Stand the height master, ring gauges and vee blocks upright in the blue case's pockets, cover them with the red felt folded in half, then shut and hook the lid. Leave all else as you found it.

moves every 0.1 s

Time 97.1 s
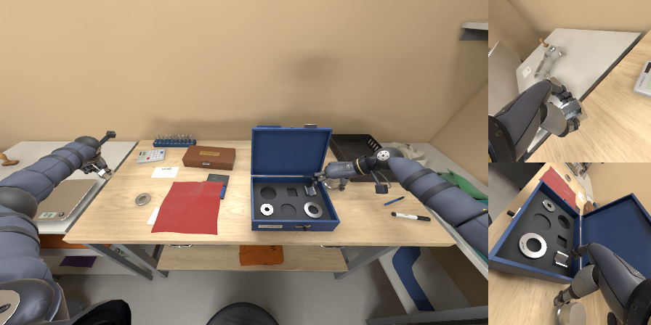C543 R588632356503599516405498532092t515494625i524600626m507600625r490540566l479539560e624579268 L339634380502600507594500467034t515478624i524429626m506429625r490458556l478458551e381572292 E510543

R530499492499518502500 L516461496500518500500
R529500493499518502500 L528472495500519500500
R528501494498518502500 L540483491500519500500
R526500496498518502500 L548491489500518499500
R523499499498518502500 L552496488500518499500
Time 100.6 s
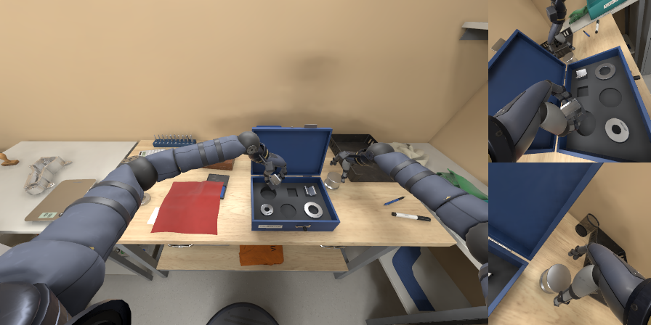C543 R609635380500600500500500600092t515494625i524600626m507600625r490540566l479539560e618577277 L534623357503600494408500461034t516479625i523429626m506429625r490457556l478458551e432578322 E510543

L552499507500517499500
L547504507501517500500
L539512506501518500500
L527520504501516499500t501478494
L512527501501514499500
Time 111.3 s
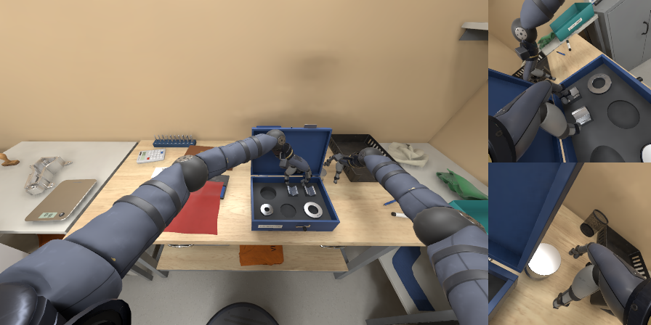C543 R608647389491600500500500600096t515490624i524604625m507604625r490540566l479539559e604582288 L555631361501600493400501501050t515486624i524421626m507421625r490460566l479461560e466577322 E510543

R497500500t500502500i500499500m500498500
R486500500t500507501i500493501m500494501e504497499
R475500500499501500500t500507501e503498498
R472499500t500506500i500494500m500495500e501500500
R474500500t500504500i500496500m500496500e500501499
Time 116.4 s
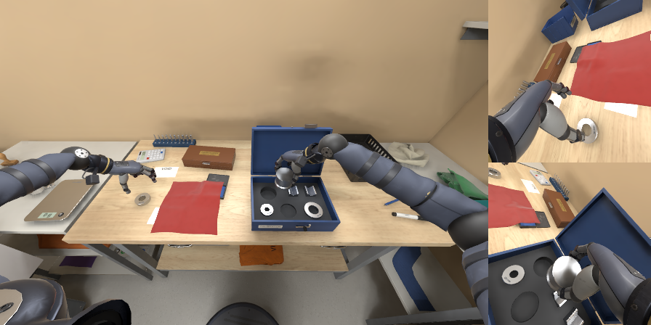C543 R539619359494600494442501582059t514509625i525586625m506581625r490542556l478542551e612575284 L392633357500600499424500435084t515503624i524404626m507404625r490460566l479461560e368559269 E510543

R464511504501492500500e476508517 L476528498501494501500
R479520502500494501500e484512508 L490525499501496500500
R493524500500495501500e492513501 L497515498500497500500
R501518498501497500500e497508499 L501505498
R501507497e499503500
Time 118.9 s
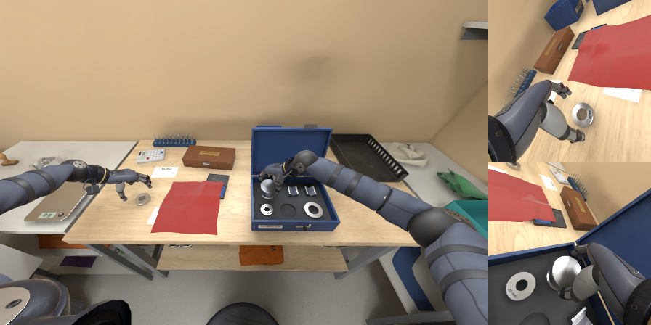C543 R528637359496600493433503574059t514509625i525586625m506581625r490542556l478542551e603584288 L386643356500600499429500430084t515503624i524404626m507404625r490460566l479461560e369561270 E510543

R503504502496500505500
R503509501497500503500
R502510500
R500507499e498503500
Re499501500
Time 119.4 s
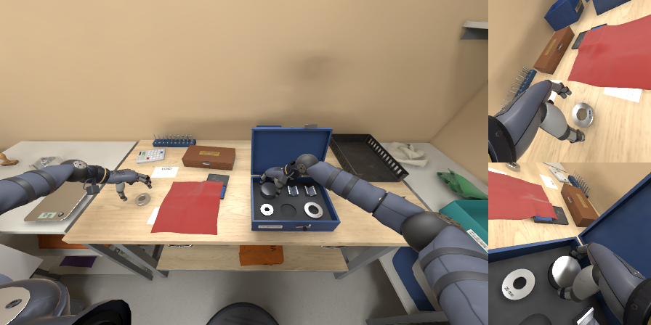C543 R529644360492599488433503574059t513509625i525585625m506581625r490542556l478542551e601587288 L386643356500600499429500430084t515503624i524404626m507404625r490460566l479461560e368561270 E510543

R500497498e501498500
Re501497501
hold
R500501498t503529495i498486499m500487497r500501500 L500500499t500496500i500503500m500504500
Rt501510499i499495500m500495499r500501500 L500507498t500495500m500505500
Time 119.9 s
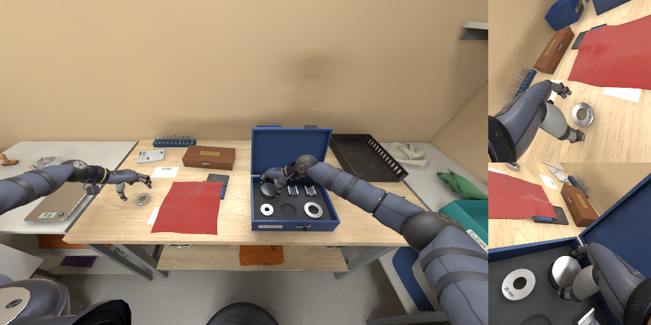C543 R529644360491599489433502574059t513509625i524585625m506581625r490542556l478542551e601587288 L386643357500600500429500430082t515502624i524405626m507405625r490460566l479461560e369562270 E510543

R500500499t500499500i500501500m500501500r500499500 L500515497501500501500t500495500i500503500m500505500
R500500499t500498500i500502500m500502500r500499500 L500521498t500495500i500503500m500505500
R500499499t500497500i500503500m500503500 L500523499t500496500i500503500m500505500
Rt500497500i500504500m500504500 L500517499t500496500i500503500m500505500
R501498499t501489500i500510500m500512500r500500503l500498504 L500510500t500496500i500503500m500505500
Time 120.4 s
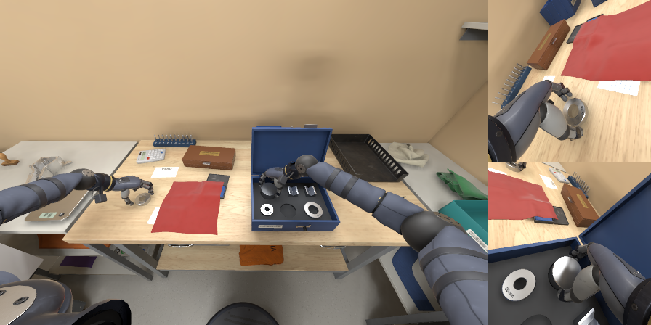C543 R529644361491599489433503574067t513505624i524590625m506585625r490542556l478542550e601587288 L386653356500600500429500430067t515494624i524410626m507414625r490460566l479461560e370566273 E510543

R501494499t502492500i500507500r500499504l500499503 L500504500t500496500i500503500m500505500
R501489499t502497500i499501500m500506500r500499507l501498505 Lt500496500i500503500m500505500
R500484500l501499503 Lt500496500i500503500m500499500
R500481500l500500503 Lt500496500i500503500m500499500
R500479500t500501500r500500502l500500503 Lt500501500i500504500
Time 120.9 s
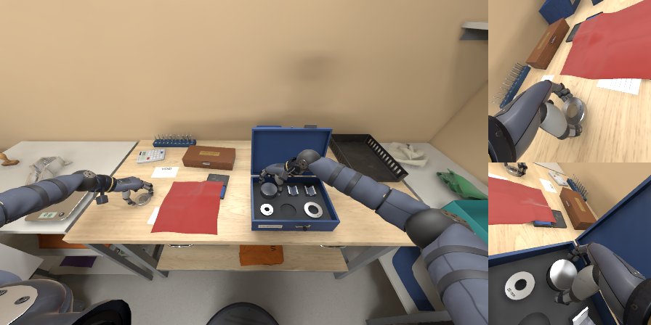C543 R529637360491599489433503574081t515498625i524594626m506595626r490541563l478540557e602584289 L386654356499600500429500430059t515489624i524415626m507416625r490460566l479461560e370566273 E510543

R500479500r500500502l500500502 Li500504500
R501486500r500500502 Lt499500500i500499500
Rl501500501 Lt500491499i500503499m500505499r500500499l500500499
Lt501481498i499507499m500509498r500500497l500500497
Lt502476496i499511499m500511498l501500497
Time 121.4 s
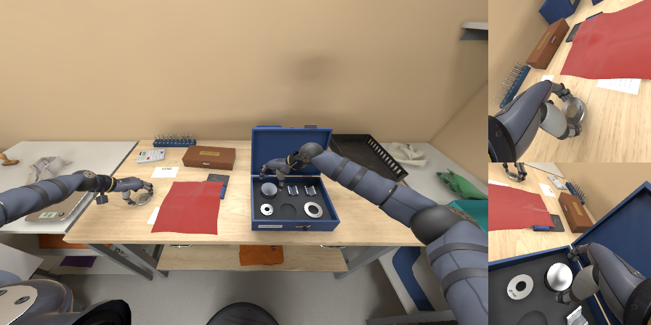C543 R529631360492599489433503574080t515499625i523594626m506595626r490541566l479540559e603582289 L386655356499600500429500430055t515488624i524417625m506417625r490460565l479461558e370566274 E510543

Lr500500497
Lt502476496i499513499m499513498r500500497l501499497
R500501501 L501499501
R500502501 L501500502r500500497l500500498
Lt501476496i499512499r500499497l500500498
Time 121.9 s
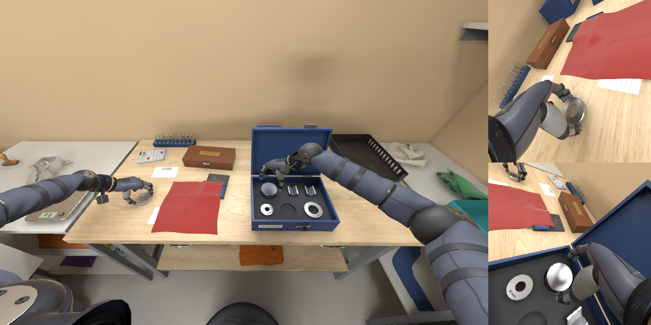C543 R529632361492599488433503574080t515499625i523594626m506595626r490541566l479540559e603582290 L386655357499600500429500430054t516487624i523418625m506419625r490460560l479461554e370566274 E510543

hold
hold
R519496488501504499500t500506500i500494500m500494500e520494487 L500492500r500499498l500499498
R538492476502507498500t500511500i500489500m500488500e538491472 L500482500
R547489469502508498500t500511500i500489500m500488500e542491464 L501466499
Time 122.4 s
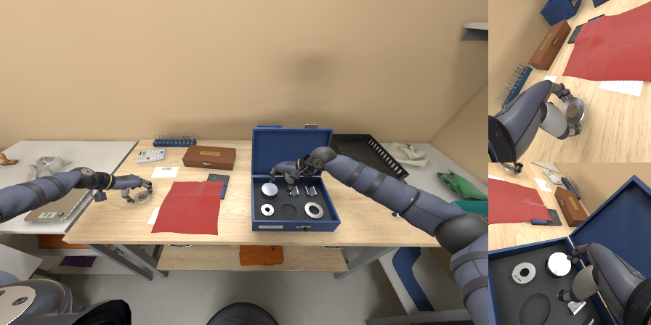C543 R540630354493599491438503579064t515507625i523586626m506586626r490541566l479540559e612580283 L386650356499600500429500430054t515487624i523418625m506418625r490459557l478459551e370565272 E510543

R548489468502508498500t500510500i500489500m500488500e539489462 L503453498t500476496r500499499l500499499
R547490469502508498500t500510500i500489500m500488500 L506450498
R544491470502508498500t500509500i500489500m500493500 L513454498500500499500
R543491471501508498500t500509500i500494500m500494500 L528466497
R545491471501508498500t500501499m500497499 L542478495
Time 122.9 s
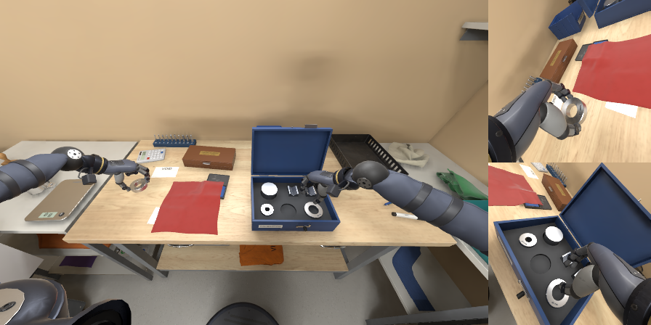C543 R565624338495600496451501587035t515521625i523571626m506572626r490541566l479540559e630574261 L395628355500600500429500430054t514487624i523418625m506418625r490458556l478459551e367557266 E510543

R546491470501508498500t500508498i500494499m500493498r500500498l500500499 L551489493
R546490470501508497500t500502500i500498500m500498500r500499500l500499500 L554495493
R545490470502508497500t500509499i500496499m500497499r500500499l500500499 L554499493
R542491472502507498500t500499501i500503500m500502501r500500501l500500501 L553499494
R529494480501505499500 L552499494
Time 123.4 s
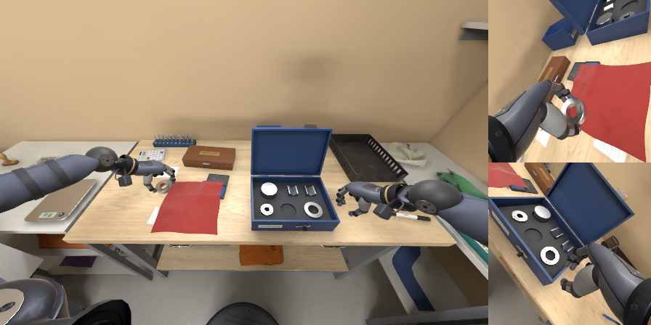C543 R586620324499600500464500593025t515527624i523568625m506568624r490540565l479539559e639564234 L421626353500600500429500430054t514487624i523418625m506418625r490458556l478459551e368558268 E510543

R516497489500503499500t500496501 L553498493e507508519
R508499496t500498500m500501500 L554499494e509509522
L554499494e511509525
L553499493e514512527
L553498493
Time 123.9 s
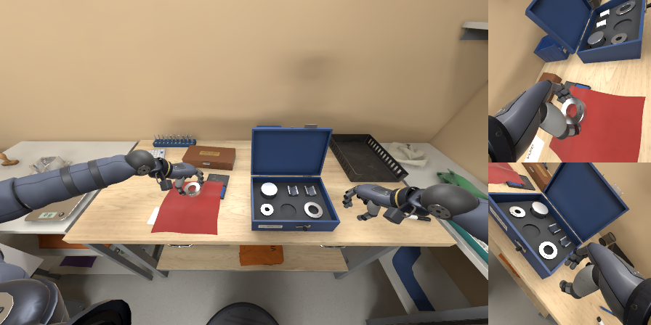C543 R591619321500600500466500594032t515523624i523571625m506570625r490540566l478539560e640561229 L453626349500600501429500430054t514487624i523418625m506418625r490458556l478459551e373564281 E510543

L553499493
L553499493
L553498493
L553498493
L553498493e535514533
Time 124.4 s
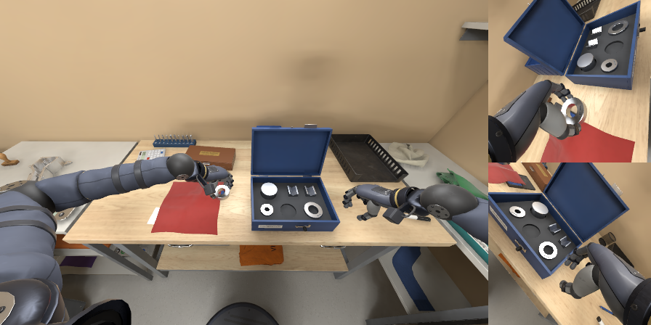C543 R591619321500600500466500594032t515523624i523571625m506570625r490540566l478539560e640561230 L479626346500600500429500429054t514487624i523418625m506418625r490458556l478459551e387574298 E510543

L553499493e538512532
L553499493
L553498493
L553498493
L553499493500501499500
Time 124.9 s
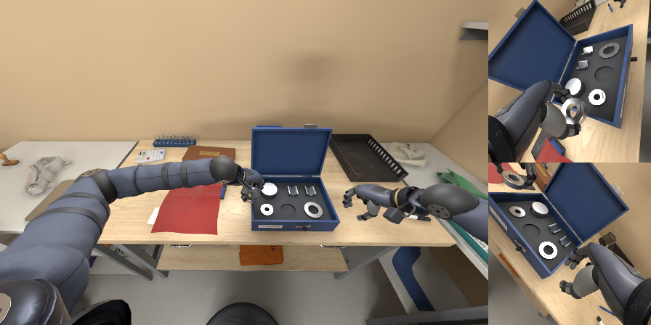C543 R591619321500600500466500594032t515523624i523571625m506570625r490540566l478539560e640561230 L511626342500600500429500430054t514487624i523418625m506418625r490458556l478459551e410581314 E510543

L552499493e549506518
L552499493e551504515
L551499493e551504511
L549502493e549505507
L542509494e542507502
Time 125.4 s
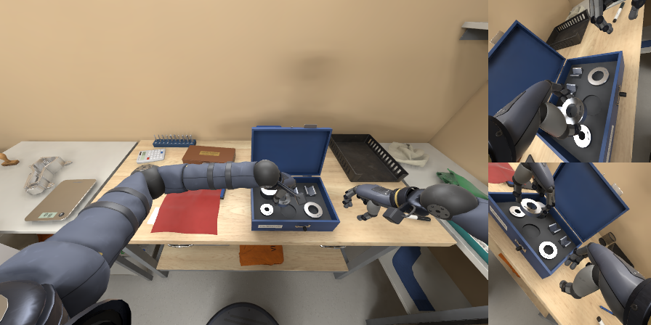C543 R591619321500600500466500594032t515523624i523571625m506570625r490540566l478539560e640561230 L539627339500600500429500430054t514487624i523418625m506418625r490458556l478459551e437584321 E510543

L533517495e533510498
L518524497e518512495
L505528499
L499522500
L498512500
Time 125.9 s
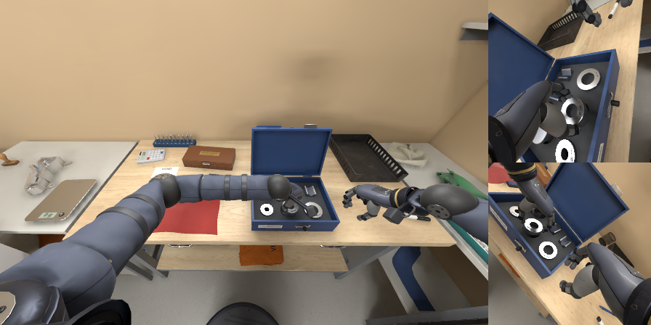C543 R591619321500600500466500594032t515523624i523571625m506570625r490540566l478539560e640561230 L546640338501600500429500430054t514487624i523418625m506418625r490458556l478459551e447591319 E510543

L499504500
hold
hold
hold
hold
hold
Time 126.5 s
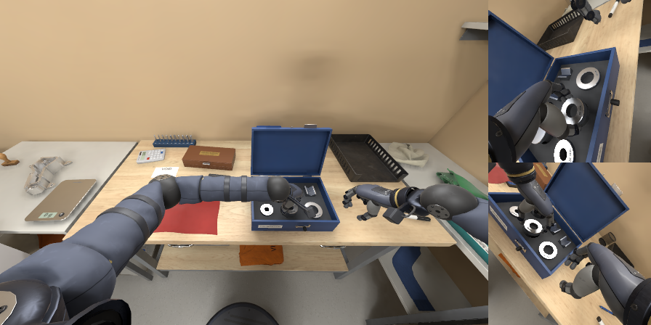C543 R591619321500600500466500594032t515523624i523571625m506570625r490540566l478539560e640561230 L546641338501600500429501430054t514487624i523418625m506418625r490458556l478459551e447591318 E510543

hold
R499499500 L499499499
hold
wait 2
L500503500504500504500t502476496m501512497r499499499
R500500499 L500506500507500507500
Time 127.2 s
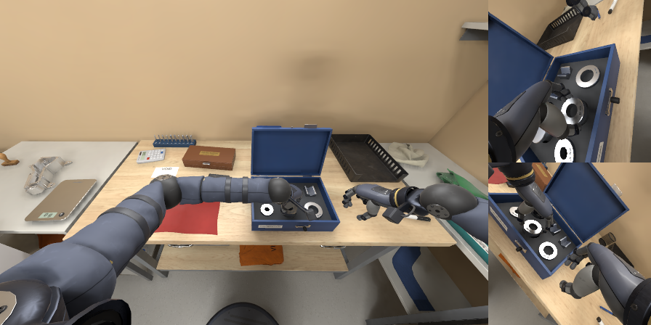C543 R591619321500600500466500594032t515523624i523571625m506570625r490540566l478539560e640562230 L545642338498600502429501430054t514487624i523418625m506418625r490458556l478459551e447591318 E510543

L500506499505500506500
L501504499
L501502498
L502500497500500499500
L501501499497500496500
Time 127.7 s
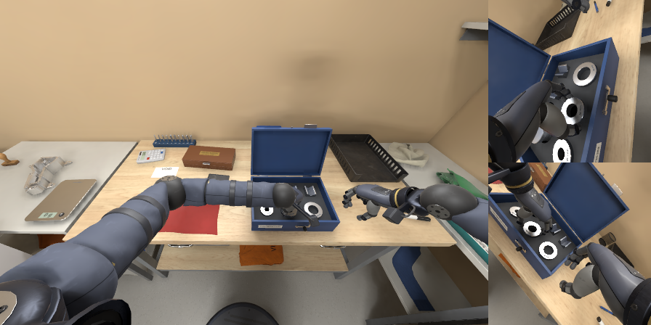C543 R591619321500600500466500594032t515523624i523571625m506570625r490540566l478539560e640561230 L546644337493600507429500430054t515487624i524418625m507418625r490457556l478458551e450592318 E510543

L499503501495500494500
L497504501495500495500
L497503501497500497500
L498501501
hold
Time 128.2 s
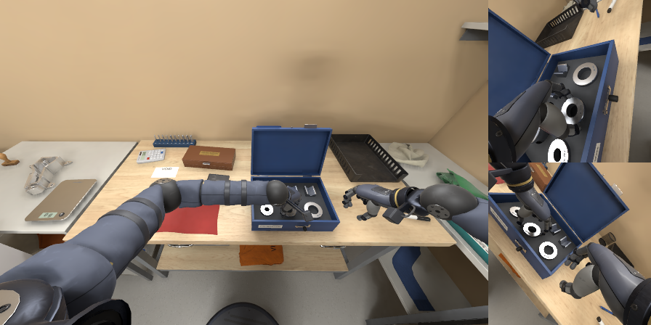C543 R591619321500600500466500594032t515523624i523571625m506570625r490540566l478539560e640561230 L545646338500600500429501430054t515487624i524418625m507418625r490457556l478458551e446594317 E510543

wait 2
Lt502482497i499509499m500509498
Lt500494500i499503500m500503500
Lt500501500i500499500m500499500
L500499500t500502500i500498500m500498500
L500493500t500503500i500497500m500497500
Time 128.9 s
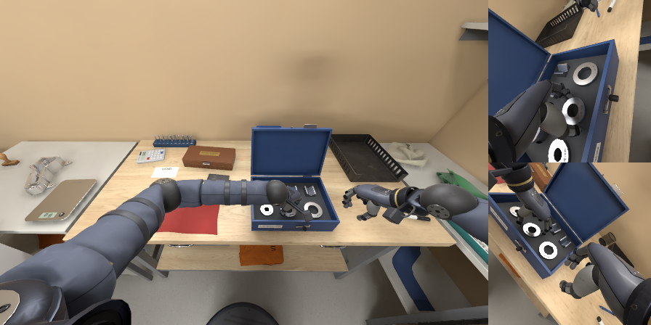C543 R591619321500600500466500594032t515523624i523571625m506570625r490540566l478539560e640561230 L545645338500600500429500430058t515489624i524415625m507416625r490457556l478458551e446594317 E510543

L500486500t500504500i500496500m500496500
L500481500t500508500i500494500m500493500r500502504l500501504e499489506
L500478500t500506500i500496500m500495500r500501504l500501503
L500476500499500500500r500502507l501502505
L500477500l501500503
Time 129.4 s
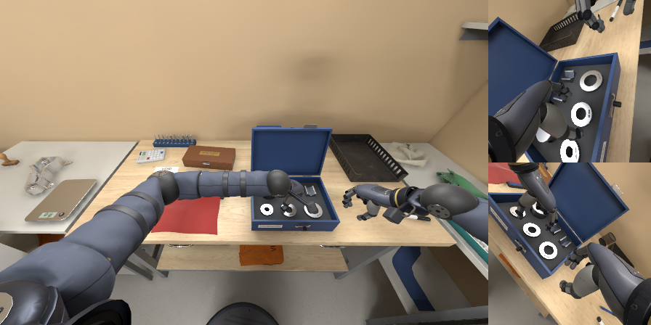C543 R591619321500600500466500594032t515523624i523571625m506570625r490540566l478539560e640561230 L545634338501600500429500430072t515497624i524410625m507410625r490459562l478460555e446589320 E510543

L500485500r500500503l500500503
Lr500500502l500500503
Lr500500502l500500502
hold
Lr500500501l501500501
hold
hold
Ll500501501
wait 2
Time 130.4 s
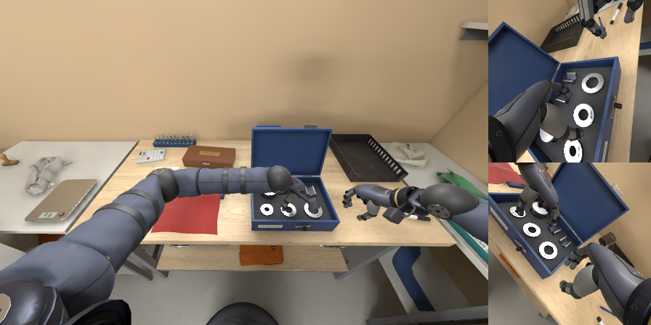C543 R591619321500600500466500594032t515523624i523571625m506570625r490540566l478539560e640561230 L545632338500600500429500430072t515497624i524410625m507409625r490460566l478461560e446587321 E510543

R479502505500501500500t500503500m500499500 L478500503500498500500t500491500i500508500m500508500
R457504510500502500500t500507499i500497500m500497499r500500498l501500499 L455500505500496500500t500488500i500512500m500512500
R446504513500502500500t500502500i500499500m500499500r500499500l501500500e492518542 L444500507500495500500t500488500i500512500m500512500e449497495
R446504513t500498500r500500501 L444500508500495500500t500489500i500512500m500512500e450494492
R449504512500501500500r500500501 L446500507500495500500t500490500i500511500m500511500e451493489
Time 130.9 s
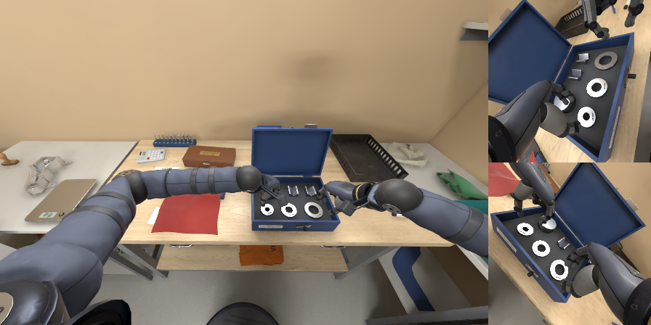C543 R571621326500600500468500595027t515526624i523569625m506569625r490540566l479539559e637569246 L524632341501600500434501425043t515483624i524425626m507424625r490460566l478461560e427586318 E510543

R451505511500502500500 L449500505500495500500t500492500i500505500m500505500
R452505511500502500500 L449500505500495500500t500497500i500503500m500504500
R450505512500502500500 L447500506499495501500t500501500m500501500
R449505512 L446500507499495501500t500495499i500504499m499504499r500500499l500500499
R449505512501501500500 L446500507500495500500t500498500i500501500m500501500r500500501e458485475
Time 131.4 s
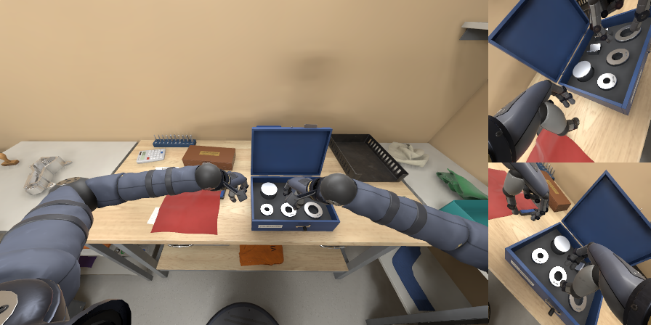C543 R541624333500600500472500596030t515524624i523569625m506569625r490540566l479539560e622580271 L492632344500600500442500419026t515474624i524433625m506433625r490460565l478461559e401582307 E510543

R450505511501502500500 L447500506500495500500r500500501l501500500e460483473
R451505511500502500500 L448500505500495500500e463482471
R451504511500502500500 L448500505500495500500m500499500
R450504512e456507530 L447500507500495500500
R449505512501501500500e455506527 L447500507499495500500
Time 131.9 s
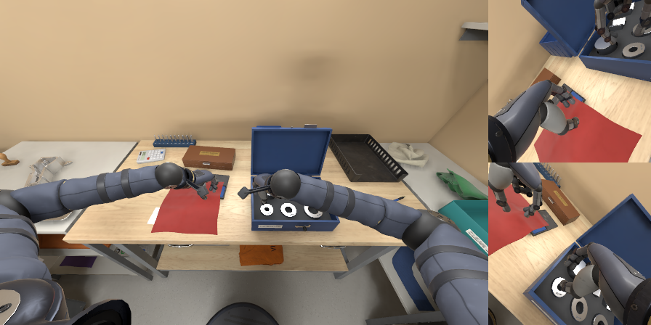C543 R513627340500600500475500597030t515524624i523569625m506569625r490540566l479539560e599587290 L463632348501600500450501413028t515475625i524432626m507432625r490460566l479461560e381572291 E510543

R450504512501502500500e453505523 L447500506500495500500
R451504511e452505519 L448500506500495501500
R451504511500502500500e452503516 L448500506500495501500
R451505512e451501513 L447500506500495500500
R451505512501501501500e451497511 L447500506500495500500
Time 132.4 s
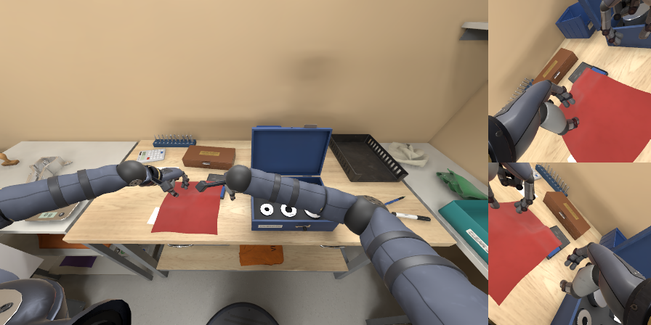C543 R486630346500600499478501598030t515524624i523569625m506569625r490540566l479539560e572589300 L434632351500600500458500409028t515475625i524432626m507431625r490460566l479461560e370563275 E510543

R452507511501502501500e454490510 L448502506500495500500
R456511510e455490507 L452506506500495500500
R467521508500502500500e464500500 L463518504500495500500
R479529505 L476528502500495500500
R491526503 L490524502
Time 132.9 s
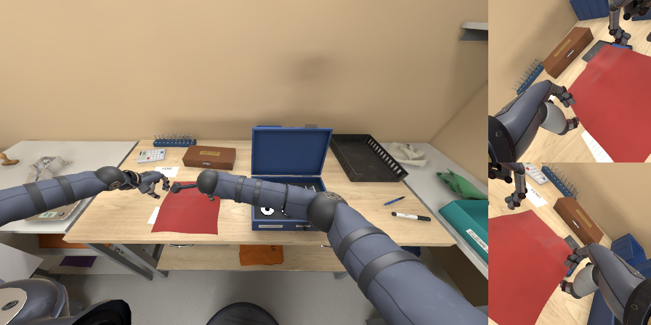C543 R468639350500600499481501598030t515524624i523569625m506569625r490540566l479539560e551587302 L414640353501600500467500406028t515475625i524432626m507431625r490460566l479461560e368559267 E510543

R499516501501501501500 L499515501500498501500
R502507499 L501506500500499501500
hold
hold
hold
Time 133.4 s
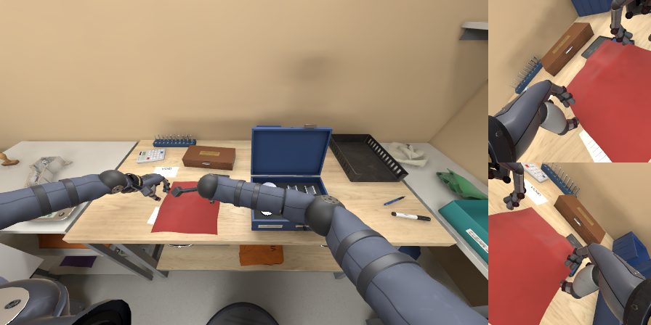C543 R468642350500600500482500598030t515524624i523569625m506569625r490540566l479539560e550590300 L414643353500600500467500405028t515475625i524432626m507431625r490460566l479461560e368560269 E510543

R500517500500499500500 L501516500
R501533499 L502531501
R501534499 L502533501
R500526499500500500500 L501525500
R500514499e497502498 L500514499
